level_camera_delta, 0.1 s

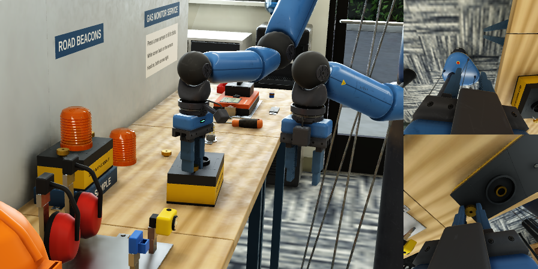R -8 483 1463, 0 100 0, 57 0 82, 26. L 223 454 1317, 0 100 0, -91 0 41, 43. Base. Camera 1426, 1 27 96, 100 -3 0

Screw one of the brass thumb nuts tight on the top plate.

R499500501501551500474 L500500500 B500500500
